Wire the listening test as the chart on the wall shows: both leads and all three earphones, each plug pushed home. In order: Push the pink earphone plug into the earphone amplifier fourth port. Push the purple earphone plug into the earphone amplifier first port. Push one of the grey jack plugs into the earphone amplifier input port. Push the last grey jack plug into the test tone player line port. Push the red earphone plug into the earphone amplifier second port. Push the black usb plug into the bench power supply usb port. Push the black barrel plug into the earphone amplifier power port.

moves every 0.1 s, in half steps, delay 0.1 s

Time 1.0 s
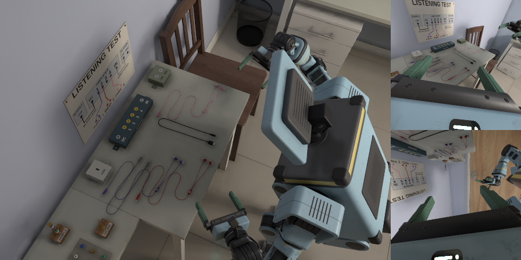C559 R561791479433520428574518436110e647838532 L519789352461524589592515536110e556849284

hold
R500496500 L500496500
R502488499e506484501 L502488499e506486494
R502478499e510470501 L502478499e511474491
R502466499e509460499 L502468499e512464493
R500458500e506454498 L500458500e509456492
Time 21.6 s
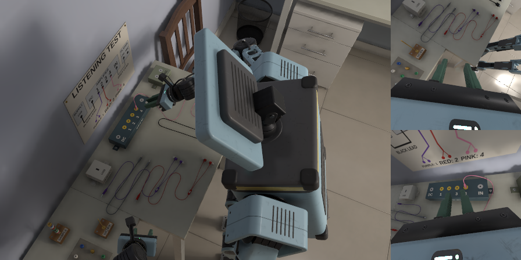C559 R453816463420560497518528594021e558790512 L462806330504581559600500493040e514794253

R467474422425502483500
R468490419424508473500
R469498418423512464500
R469504418426514457500e440530458
R468506416428516453500e436530451
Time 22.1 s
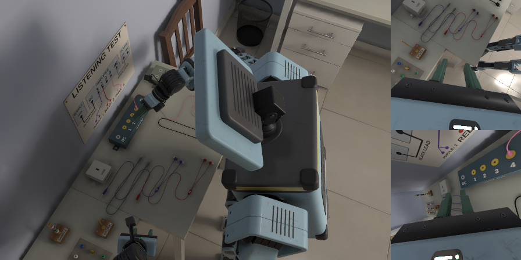C559 R444814443436566461540572557021e544797504 L462806330504581558600500493040e514794253

R467508414433518450500
R467510414439522444500
R464506416445526443500
R463506415451528441500
R461512416460532440500
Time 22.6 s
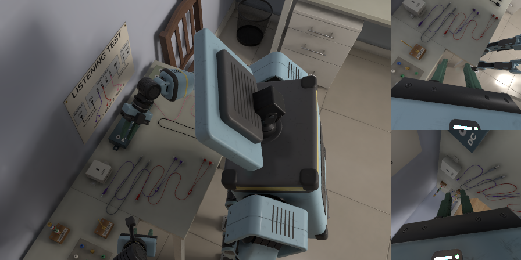C559 R434816417460563433586552498021e525805485 L462806330504581558600500493040e514794253

R460522419468534442500
R462540422479538447500
R464556428491538452500
R467568436499538458500
R469570447506536468500e470494438
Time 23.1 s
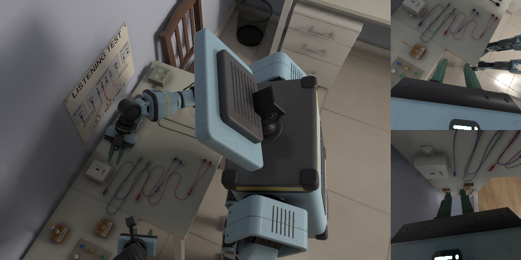C559 R424828399468569435593509465021e512806464 L462806330504581558600500493040e514794253

R478558462508528479500
R485538476507518489500
R494522490504510495500
hold
hold
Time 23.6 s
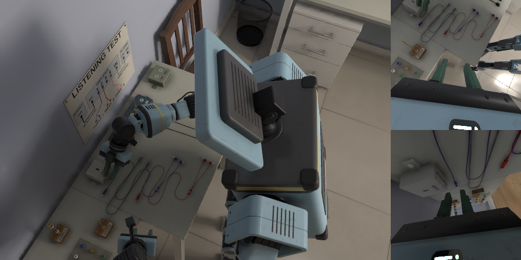C559 R421837393468576443587500451021e509805456 L462806330504581559600500493040e514794253

hold
R494500490500500500494
R488500477502498499500
R481500462505498497500
R474502455510498496500
